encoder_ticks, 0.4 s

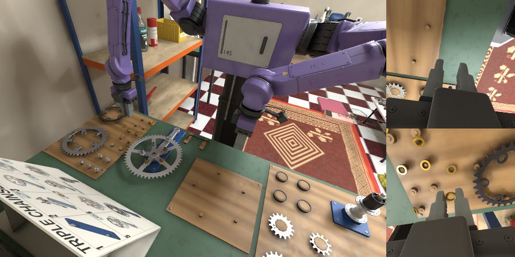R joints 140 24 -16 121 -27 -18 6, 373 -404 61, 0 0 -100, 1 -100 0, 17. L joints 113 35 54 125 -66 -71 13, 373 86 127, 0 0 -100, -100 -1 0, 24. Torso joints 818. Base. Camera 840 99 546, -70 -28 -65, -43 90 8
3643,2325,1864,3427,1739,1848,2121,17,3335,2445,2665,3468,1296,1237,2200,24,818,0,0,2048

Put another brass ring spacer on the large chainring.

3588,2206,2036,3339,1827,1746,2274,0,3338,2446,2666,3471,1297,1236,2202,24,817,0,0,2048
